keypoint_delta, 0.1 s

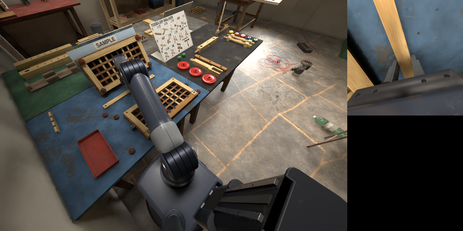R -314 650 678, 0 100 0, 74 0 -67, 32. Base. Head -46 56. Camera 664, 0 83 56, 100 0 0

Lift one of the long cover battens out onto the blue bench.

R500501501490500509512500489 B500500500
